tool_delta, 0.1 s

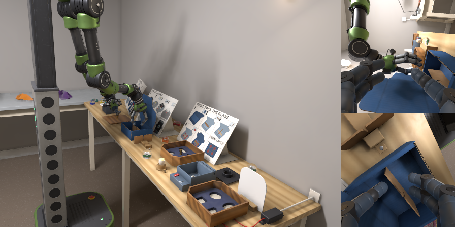R -190 605 1714, -11 99 0, -99 -11 -2, 32, tips 0 -25 145, 12 24 147, -12 24 147. L -347 542 1848, 50 -11 -86, 5 99 -9, 40, tips 0 29 146, 12 -28 147, -12 -28 147. Base. Camera 714, 2 29 96, 100 -6 0

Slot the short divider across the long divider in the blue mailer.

R525496500500497532501t500500500i500500500m500500500 L500500500500500500499t500500499i500500500m500500500 B500500500
